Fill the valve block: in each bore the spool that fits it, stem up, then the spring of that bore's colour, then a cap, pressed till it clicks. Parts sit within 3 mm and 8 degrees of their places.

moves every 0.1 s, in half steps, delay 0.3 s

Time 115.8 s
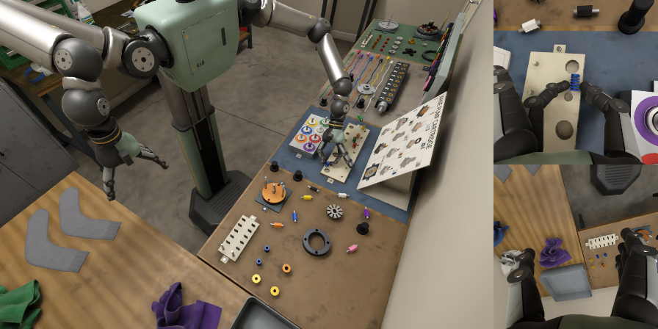C551 R420630349499600500569500572126t500425645i523574647m500574647r477574647e361539391 L579720426482577439415519549013t500515644i523403634m500484646r477402633e572628535

Li500503502r500506504
Lt500498499i500501501r500506504
hold
L499498502i500501501
L499494502i500501500
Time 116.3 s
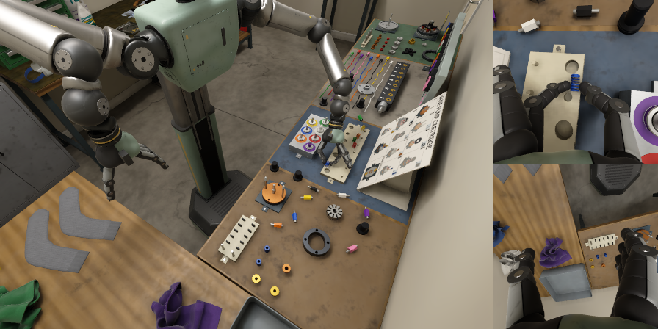C551 R420630349499600500569500572126t500425645i523574647m500574647r477574647e361539391 L579720426482577439415519549012t500514644i523406636m500485646r477409638e572628535

L500488500t500499500
L500480500i500499499
L499472502i500496497r500499500
L499466502
L499464502
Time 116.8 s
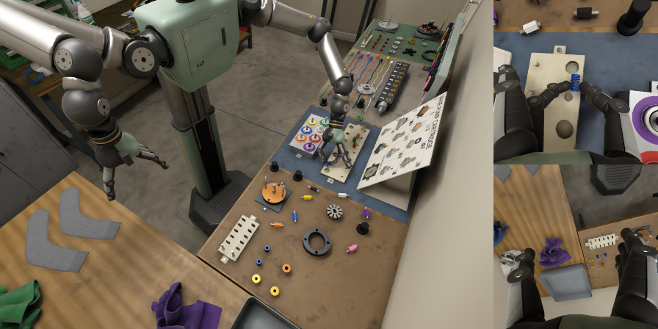C551 R420630349499600500569500572126t500425645i523574647m500574647r477574647e361539391 L579717426482577439415519549012t500515644i523409639m500485646r477411639e572628535

L499462502t500497499r500499499
L497472501
L498486499
L499496502
hold
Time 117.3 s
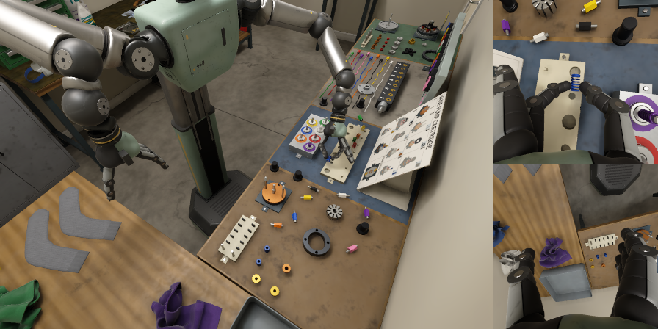C551 R420630349499600500569500572126t500425645i523574647m500574647r477574647e361539391 L578709426482577439415519549012t500515644i523406637m500485646r477409638e573624538

hold
L496488509502510487500
L492478516503520475500e507476504
L491478522505524471500
L489484526505524471500
L488488530505522471500
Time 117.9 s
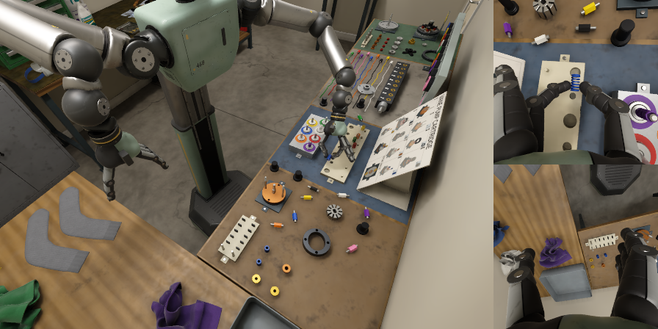C551 R420630349499600500569500572126t500425645i523574647m500574647r477574647e361539391 L578707427484579441419524553012t500515644i523406637m500485646r477408638e574621539

L486490529505522471500
L488492530504524473500
L488492530504524473500
L487492531505524471500
L485492530505522471500
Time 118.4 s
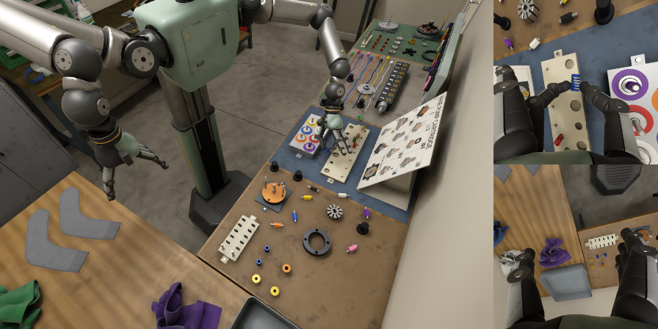C551 R420630349499600500569500572126t500425645i523574647m500574647r477574647e361539390 L575704435495585447444541572012t500515644i523406637m500485646r477408638e574617544

L488492530505522471500
L488492530503524470500
L488492530503524470500
L485494530505522471500
L487494531505522471500
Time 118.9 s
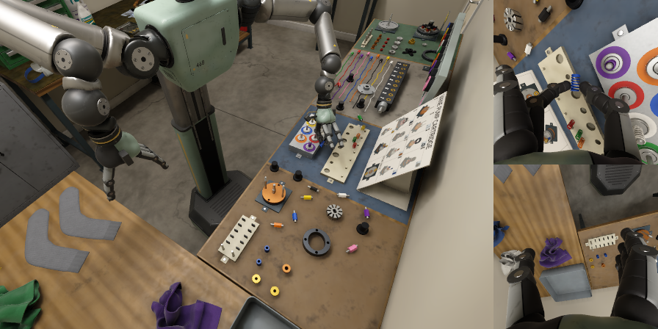C551 R420630349499600500569500572126t500425645i523574647m500574647r477574647e361538390 L573702442507587451470549582012t500515644i523406637m500485646r477408638e573614550

L487494531504524473500
L487492531504524473500
L488492530505522471500
L488494530503522470500
L485494530503522472500
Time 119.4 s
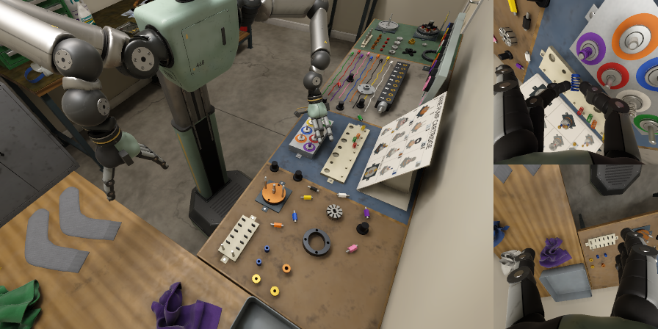C551 R420630349499600500569500572126t500425645i523574647m500574647r477574647e361538390 L570701450519585452502549587012t500515644i523406637m500485646r477408638e570612557

L487492531505522471500
L487494531505524471500
L488494530503524470500
L488494530503524470500
L487494531505524471500
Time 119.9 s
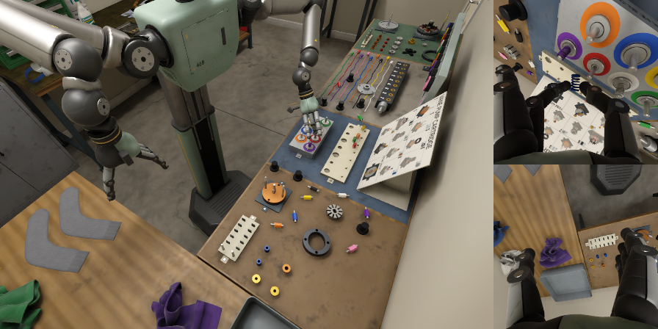C551 R420630349499600500569500572126t500425645i523574647m500574647r477574647e361538390 L567699458532581450533540585012t500515644i523406637m500485646r477408638e566610565

L487494531505524471500
L488494530503524470500
L489494530503524470500
L488494530503522470500
L489498530503522470500
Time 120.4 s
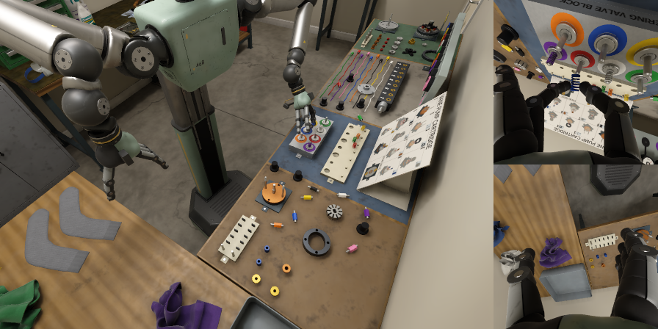C551 R420630349499600500569500572126t500425645i523574647m500574647r477574647e361538390 L564698466541573445560524576011t500515644i523406637m500485646r477408638e560608573

L491506527503522470500
L493512523503522472500
L496510513502514483500
hold
L500498500501500498500m500502500r500501500
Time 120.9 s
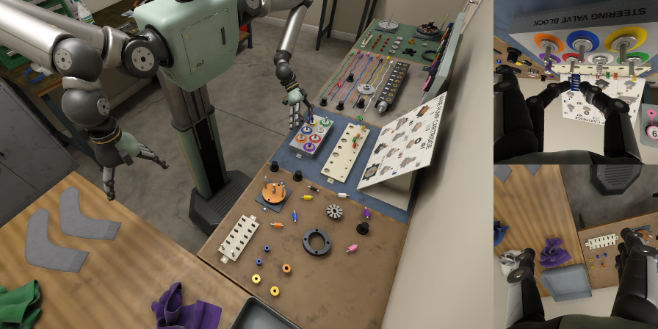C551 R420630349499600500569500572126t500425645i523574647m500574647r477574647e361538390 L561698474547563438580501560011t500515644i523406637m500485646r477408638e558611575

hold
hold
hold
Lm500504499
L499504502497500501500
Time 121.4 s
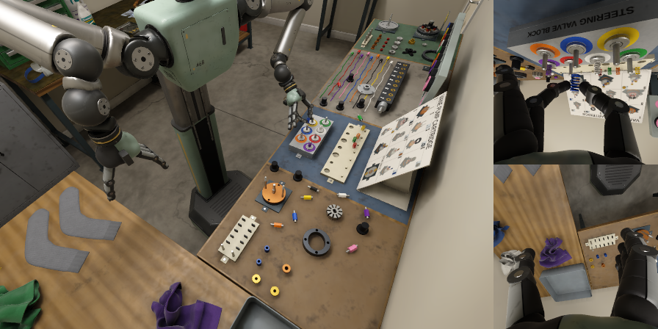C551 R420630349499600500569500572126t500425645i523574647m500574647r477574647e361538390 L561699474547562437581498559012t500514644i523406637m500484646r477410638e558612575

L501512503495500502500
L501516503
L499514502497500501500
L499512502
L497512501
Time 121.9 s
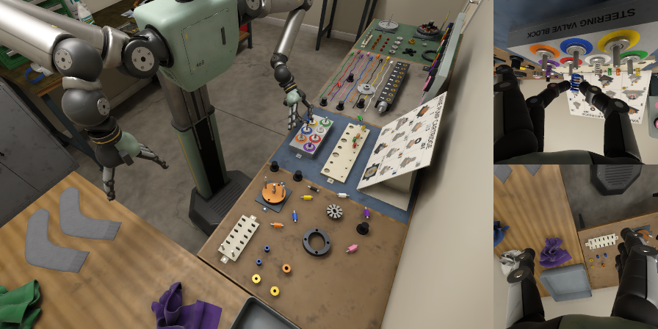C551 R420630349499600500569500572126t500425645i523574647m500574647r477574647e361538390 L561700474547561436581500559011t500514644i523406637m500485646r477410638e558613574

L497516501
L499520502e507514486
L499520502
L500518500
L499516502t500499500i500499499m500502500
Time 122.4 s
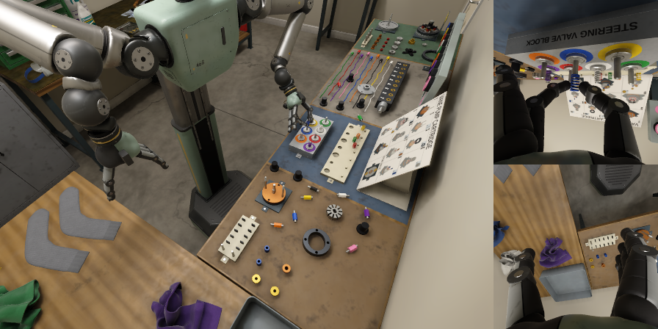C551 R420630349499600500569500572126t500425645i523574647m500574647r477574647e361539390 L561705474547560435581501559011t500514644i523406637m500485647r477410638e559616572

L499512502t500501500i500499500m500501500
Lm500499500
Lt500501500i500499499
L499500502t500501500m500499500
Li500502501
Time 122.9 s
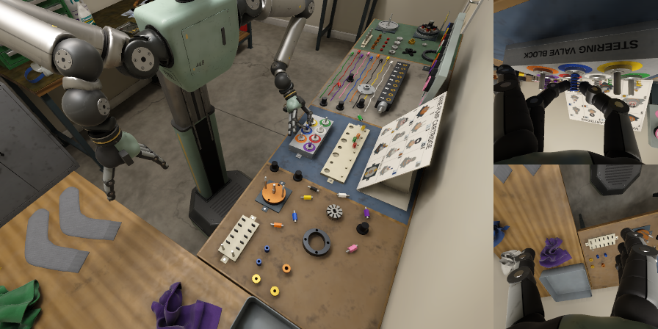C551 R420630349499600500569500572126t500425645i523574647m500574647r477574647e361539390 L561709474547560435581501559013t500515645i523407637m500484647r477410638e559618570

hold
L499498502t500503500i500502502m500497500
Lt500504500m500496500
L499496502t500504500i500499499m500497500r500497498
Lt500504500i500493495r500493495
Li500492494r500492495
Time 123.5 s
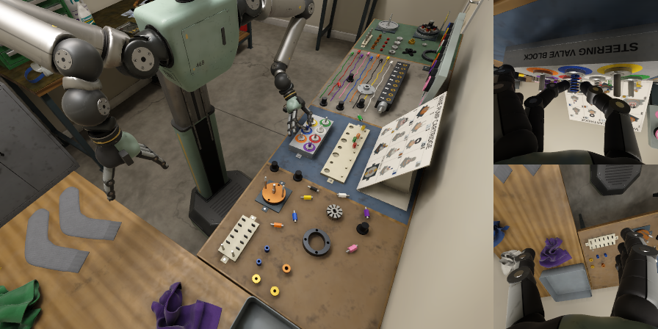C551 R420630349499600500569500572126t500425645i523574647m500574647r477574647e361539390 L562709474547560435581501559017t500517645i523408638m500482647r477410638e559618570

Li500491493r500493495
L500488500504502502500i500494495r500494496
L503470499508506502500r500496497
L513460495513510504500
L528464489519514507500r500499499
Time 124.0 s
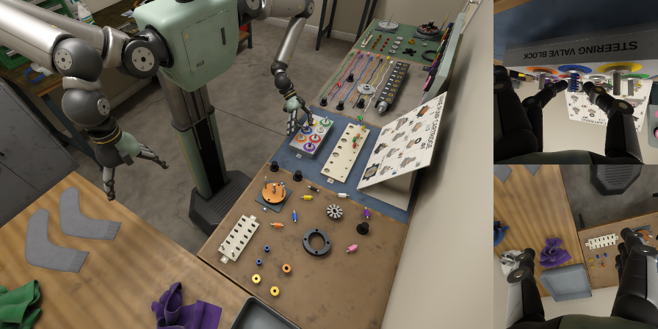C551 R420630349499600500569500572126t500425645i523574647m500574647r477574647e361539390 L562708474546561436581500558023t500521645i523399631m500480647r477401632e559617571

L543472485522518509500
L554488484524520510500
L561500485528520511500r500498498
L563508484530520511500
L564512483530520511500
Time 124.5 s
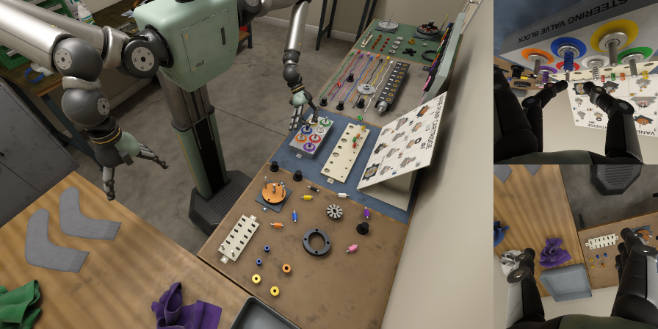C551 R420630349499600500569500572126t500425645i523574647m500574647r477574647e361539390 L569701471536572441588496548023t500521645i523398630m500480647r477399631e559603576

L565514481530522511500
L563514482530522511500
L563514482530522511500
L563514482530522511500e545514404
L563514480530522511500
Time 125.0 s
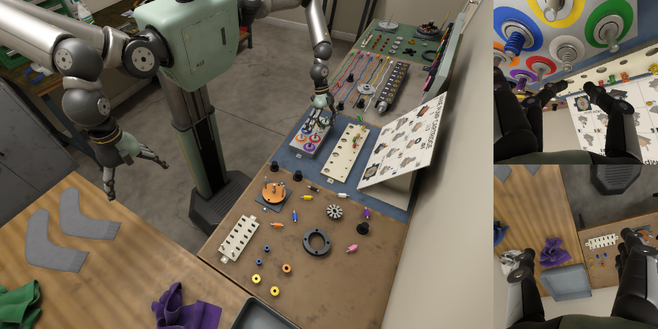C551 R421630349499600500569500572126t500425645i523574647m500574647r477574647e361539390 L588704466516590459596495527023t500521645i523398630m500480647r477399631e568607563

L563512480531520509500
L563514480531520509500
L564514478530522511500
L556512481527520509500
L546508485522514506500
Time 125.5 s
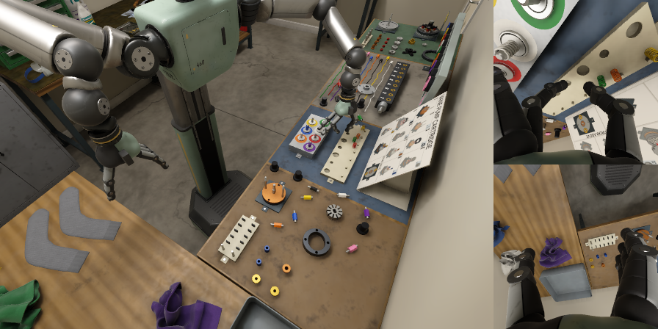C551 R421630349499600500569500572126t500425645i523574647m500574647r477574647e361538390 L604708461503598481600499508023t500521645i523398630m500480647r477399631e578610535

L528504494513508502500
hold
L499500506501500498500
hold
hold
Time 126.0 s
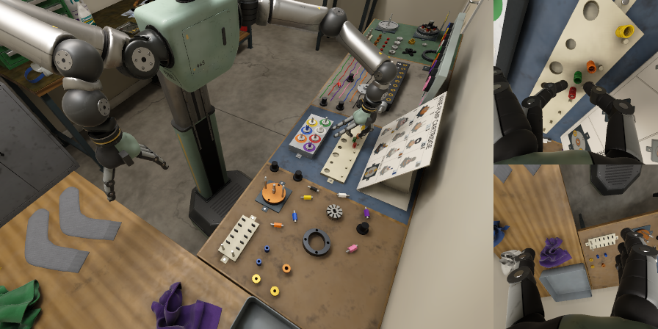C551 R420630349499600500569500572126t500425645i523574647m500574647r477574647e360539391 L615711456494600500600506494023t500521645i523398630m500480647r477399631e579611512

L500510500
L500522500t500499500m500502499r500498498
L499526502t500498500m500504499r500499499
L498522504i500502502m500505499r500501500
L498516504t500498500i500500499m500502500r500498498
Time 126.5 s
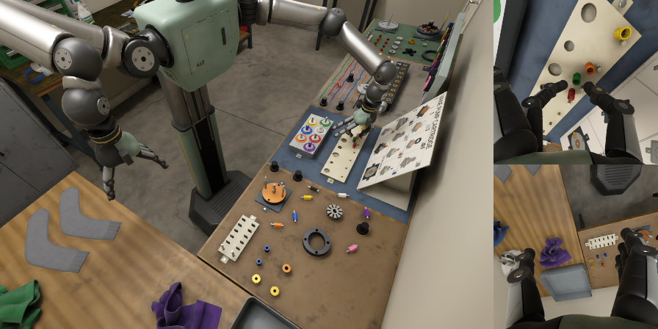C551 R420630349499600500569500572126t500425645i523574647m500574647r477574647e360538391 L615714457495600500600505495023t500521645i523398630m500480647r477399631e578612510

L496508503t500496500m500504500
L497502501t500496500
L499500502t500496500m500504500
Lt500496500m500504500
Lt500499500m500502500
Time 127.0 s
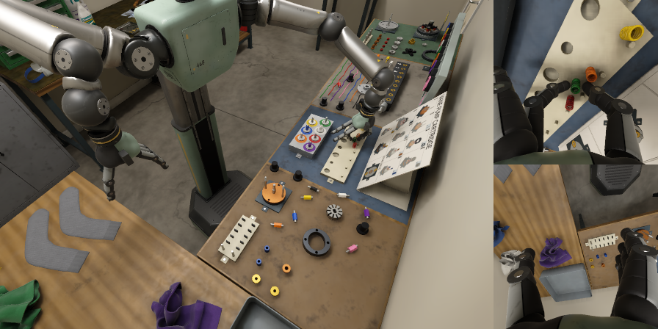C551 R420630349499600500569500572126t500425645i523574647m500574647r477574647e360539391 L615717457495600500600505494016t500518645i523401632m500485646r477401632e578614509

Lt500499499i500498498m500503498r500499499
Lt500497499i500499499m500505498r500501500
Li500499500r500501501
L499496502i500499499
L497494501
L496480503i500501501r500499499
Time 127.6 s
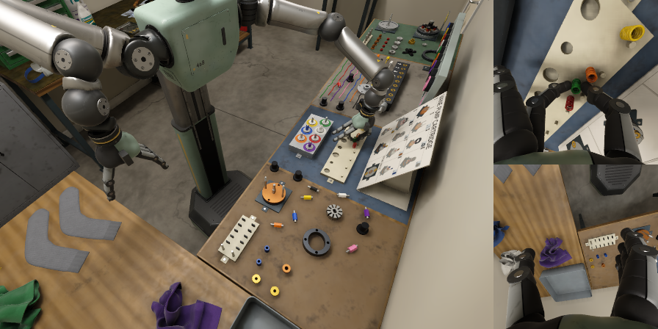C551 R420630349499600500569500572126t500425645i523574647m500574647r477574647e360539391 L616718457495600500600505495011t500516645i523403634m500487646r477404635e578614509

L492468507i500503502
L479460521
L462458537i500501501r500501501
L445458553i500502501r500502502
L433460563e498474590
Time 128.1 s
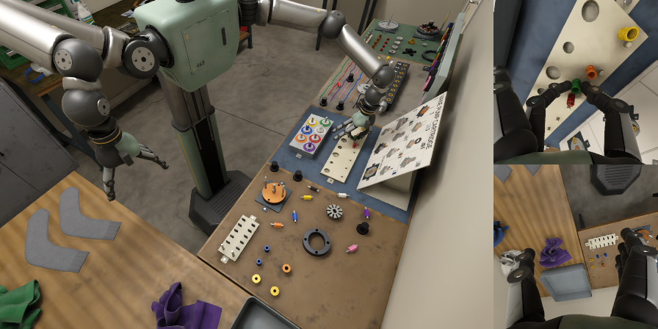C551 R420630349499600500569500572126t500425645i523574647m500574647r477574647e360539391 L613712459495600500600505495011t500516645i523405635m500487646r477403634e579611515

L428460569i500501500r500501500
L429460567i500501500r500499499e488470583
L432464560e486470569
L440472553r500503502e484478559
L456488539
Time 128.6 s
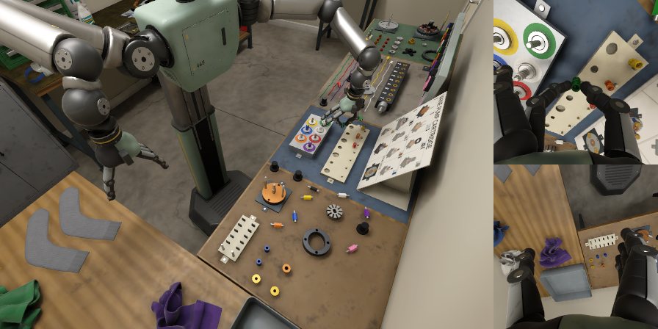C551 R420630349499600500569500572126t500425645i523574647m500574647r477574647e360539391 L598702473496600500600504495011t500516645i523407636m500487646r477405635e578604540

L471502528
L485504513
hold
L497500501
hold
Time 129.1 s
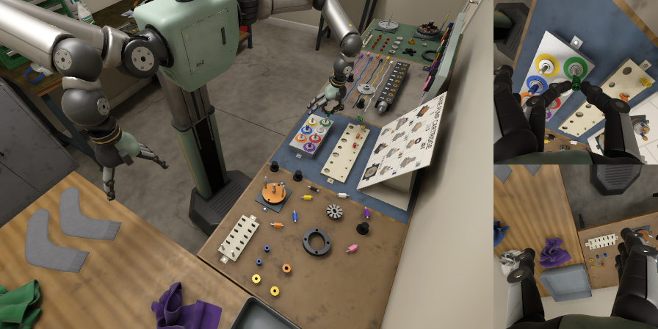C551 R420630349499600500569500572126t500425645i523574647m500574647r477574647e361538390 L587698484496600500600504495011t500516645i523408637m500487646r477407637e574601551

hold
L499502502
L500506500498500499500
L498508499
L497508501
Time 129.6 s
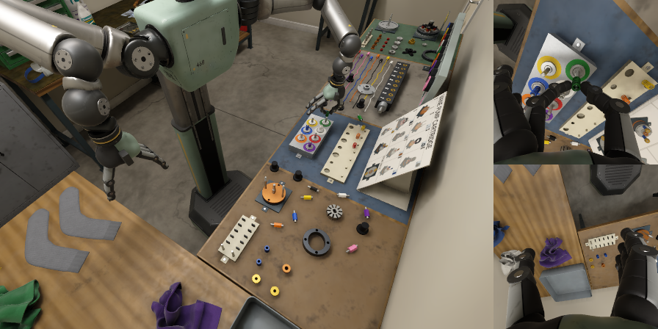C551 R420630349499600500569500572126t500425645i523574647m500574647r477574647e361538390 L586699484495600500600505495011t500516645i523408637m500487646r477407637e574602551

L499510502
L499514502
L497518501
L497520501
L499520502
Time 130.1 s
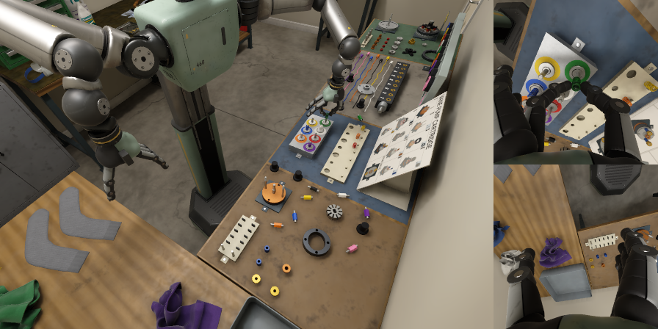C551 R420630349499600500569500572126t500425645i523574647m500574647r477574647e361538390 L586702484495600500600505494011t500516645i523408637m500487646r477407637e574603550

L499518502t500498499m500503499
L497514501t500499500m500501500
L497508501t500501500m500499500
hold
L499500502t500501500m500499500
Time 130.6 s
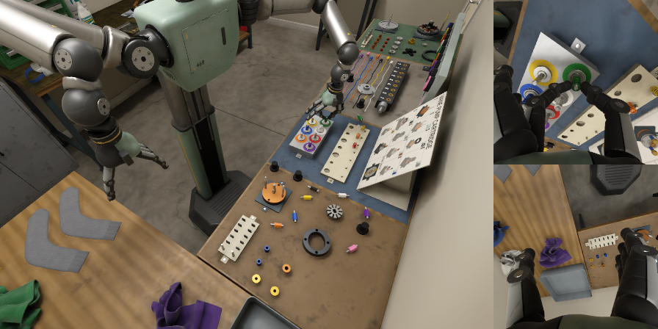C551 R420630349499600500569500572126t500425645i523574647m500574647r477574647e361538390 L586707484495600500600505495011t500516645i523408637m500487646r477407637e574605549

Lt500502500m500499500
hold
hold
Li500496498m500499500r500496497
Lt500502500i500494496m500496500r500493495
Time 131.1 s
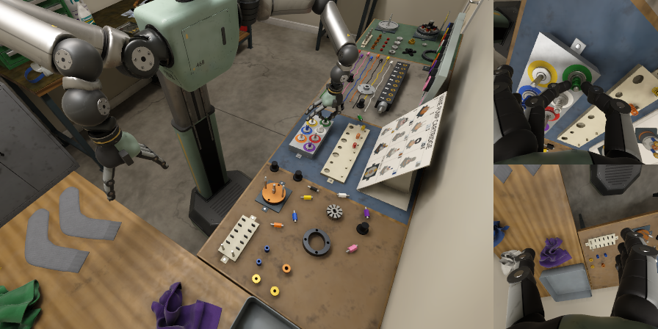C551 R420630349499600500569500572126t500425645i523574647m500574647r477574647e361538390 L586708484495600500600505494016t500518645i523408637m500485647r477407637e574605549

L500496500t500503500i500493495r500492494
L500486500500496500500i500494495m500496500r500494495
L502468501500490500500r500497497
L516460499500482500500i500497497r500498498
L539466493500474500500r500496496
L558482491500466500500r500496496
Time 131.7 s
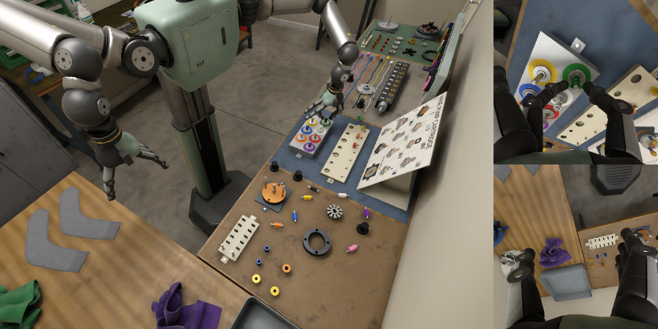C551 R420630349499600500569500572126t500425645i523574647m500574647r477574647e361538390 L587704484496600499600504500023t500521645i523399630m500480647r477401632e574604550

L567500486500462500500
L571514488500462500500i500499500
L571520488500462500500
L571522488500462500500e514508449
L569522487500462500500
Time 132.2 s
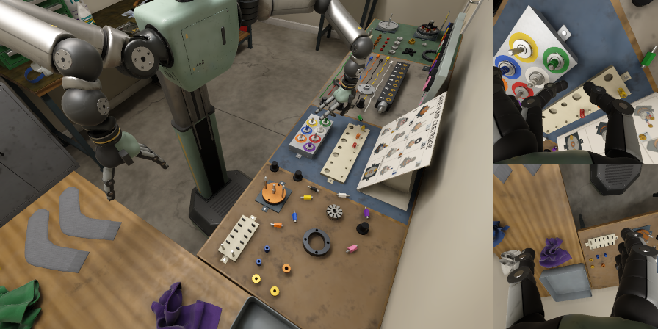C551 R420630349499600500569500572126t500425645i523574647m500574647r477574647e361538390 L602702481495600498596505529023t500521645i523398629m500480647r477401632e576604544

L571520488501462498500
L569520487501462498500
L563520489501464498500
L553518493501470498500
L538510496499478497500
